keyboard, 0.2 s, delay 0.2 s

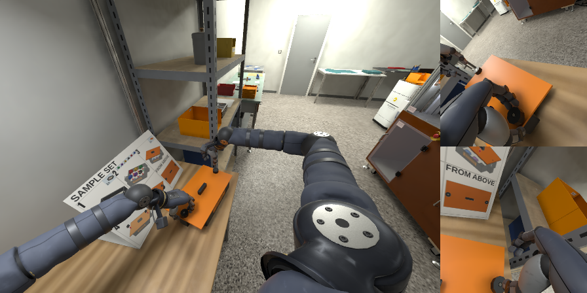R -53 506 569, 0 100 0, -65 0 76, 46, tips 9 15 123, 24 76 126, 6 76 126, -10 41 66, -21 40 59. L -147 563 316, 0 100 0, -75 0 -67, 38, tips 14 -23 124, 24 -75 125, 6 -77 125, -10 -42 57, -22 -41 51. Base. Head -41 36. Camera 637, 0 59 81, 100 0 0

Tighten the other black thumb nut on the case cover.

R> d10 r14 s2 x2 L> r25 s6 q2 z6 middle 0 2 0 ring 0 1 3 little 0 0 1
